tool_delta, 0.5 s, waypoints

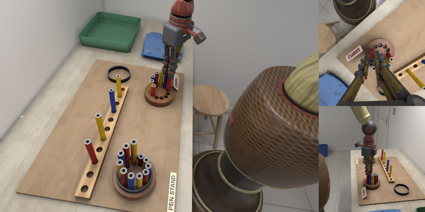R 86 421 540, 1 100 0, -67 0 -74, 14. Camera 553, 8 75 65, 99 -10 0

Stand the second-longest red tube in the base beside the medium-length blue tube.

R501501507500500500496
